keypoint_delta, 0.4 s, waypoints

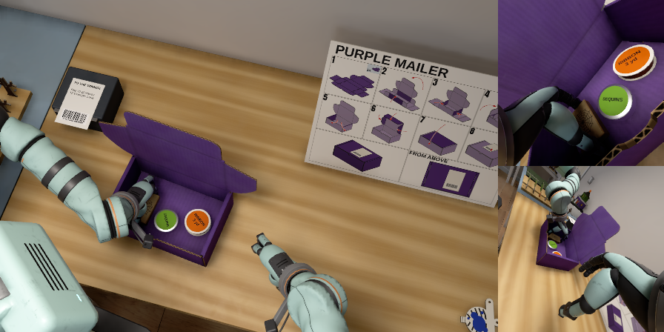R 25 1170 302, -7 99 12, -49 -14 86, 65, tips 13 0 104, 18 78 105, 3 78 105. L -237 1328 479, -8 100 3, -38 0 -93, 75, tips 13 6 104, 17 -81 107, 3 -82 105. Base. Camera 1346, -1 92 39, 100 1 0

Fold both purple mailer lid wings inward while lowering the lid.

R500500500502500496498499503t500500500i500501500 L487409499492501505523499502t500501500i500495499m500496500 B500500500
